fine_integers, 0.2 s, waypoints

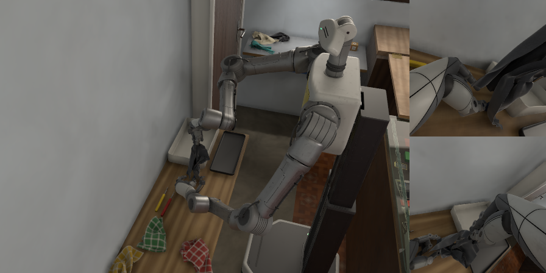R 559 48 262, 0 0 -100, 65 -76 0, 0, tips 17 41 135, 25 53 135, 6 52 136, -11 51 132. L 589 77 32, 0 -91 -42, -100 0 0, 13, tips 15 -30 134, 16 -72 136, 7 -47 80, -11 -44 71. Base. Camera 178 1222 1371, 21 -72 -66, -96 -29 1
55874,4778,26195,29498,10797,-20,0,1695,4135,13497,2470,5328,13542,629,5245,13642,-1113,5123,13173,58877,7703,3186,15251,-15192,9717,1344,1522,-3016,13400,1611,-7218,13572,699,-4742,8017,-1099,-4363,7106,0,0,0

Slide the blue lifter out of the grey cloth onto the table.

55877,4777,26203,29497,10796,-14,12,1994,6531,12499,2164,4093,13043,573,4480,13230,-1114,5118,13174,57005,7498,3353,15257,-15201,9724,1472,1505,-2998,13468,1592,-7248,13571,687,-4766,7929,-1102,-4363,7096,0,-1,-5
